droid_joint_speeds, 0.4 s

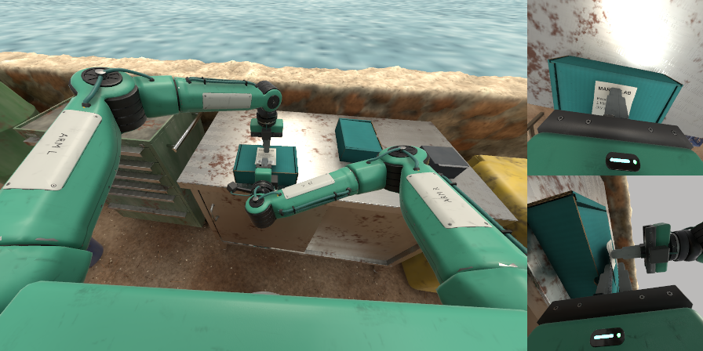R joints 77 14 -108 116 -10 -105 16, 573 22 994, 99 -1 -13, 13 0 99, 12. L joints 100 13 -108 76 102 -77 60, 664 20 985, 2 -1 -100, 0 -100 1, 0. Torso joints 648. Base. Head 3 49. Camera 131 4 1436, 66 3 -75, 5 -100 0

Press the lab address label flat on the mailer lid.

[-0.01, 0.03, 0.01, 0.24, 0.06, -0.19, -0.03, 0.89, 0.00, 0.00, 0.00, 0.00, 0.00, 0.00, 0.00, 1.00, 0.002, 0.000, 0.000, 0.000, 0.00, 0.00]
